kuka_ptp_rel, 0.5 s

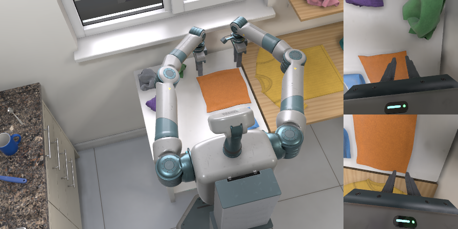R joints 86 30 -86 64 -91 95 -56, 733 -266 861, -11 0 -99, 99 0 -11, 33. L joints 94 -7 -110 39 112 -85 -47, 734 -50 862, -10 0 -99, 99 0 -10, 33. Torso joints 636. Base. Camera -530 254 2536, 52 -5 -85, -22 -97 -8

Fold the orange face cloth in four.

R: PTP_REL {A1 -0.92, A2 -0.60, A3 -0.24, A4 -1.32, A5 -0.48, A6 -1.00, A7 -0.76}
L: PTP_REL {A1 -1.37, A2 -0.84, A3 -0.09, A4 -2.26, A5 -0.56, A6 0.31, A7 -1.22}
